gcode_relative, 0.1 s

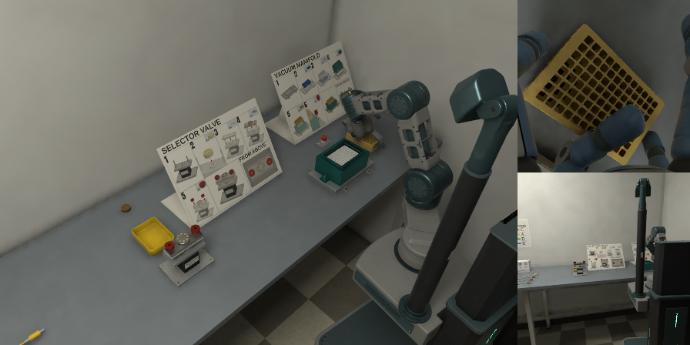R 575 -265 35, 11 -52 -85, -98 -21 0, 139, tips 0 -79 157, 100 0 154, 0 79 158, 24 0 105. Base. Camera -357 909 1131, 61 -43 -67, -57 -82 1

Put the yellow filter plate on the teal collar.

G91 G1 X0.0 Y-0.2 Z-0.3 A0.0 B0.0 C0.0 S139.0
M100 (ring) -0.2 0.0 -2.7
